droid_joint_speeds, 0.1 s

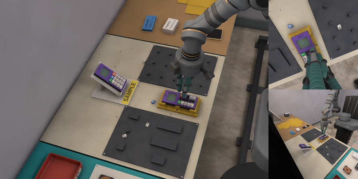R joints 90 -103 31 110 -13 41 -15, 426 -80 846, 8 -1 -100, 32 -95 3, 19. Torso joints 691. Camera 265 735 1830, 27 -59 -76, -94 -34 -7

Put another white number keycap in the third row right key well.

[0.06, -0.08, -0.02, 0.20, 0.06, -0.26, -0.39, 0.87, 0.000]
